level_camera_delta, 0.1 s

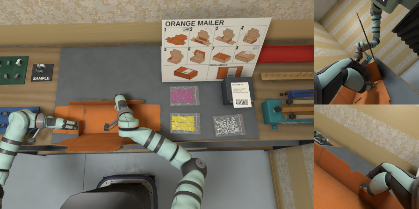R -182 956 292, -34 90 27, -4 -30 95, 0, tips 13 34 104, 18 43 106, 3 42 104. L -357 961 175, 59 81 -5, -81 58 -5, 11, tips 13 -27 105, 18 -52 105, 4 -51 105. Base. Camera 1808, 0 96 28, 100 0 0

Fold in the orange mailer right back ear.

R499506501500500500500t502528485i498478488m501489494 L522500502488509508501t500500500i500500500m499500500 B500500500
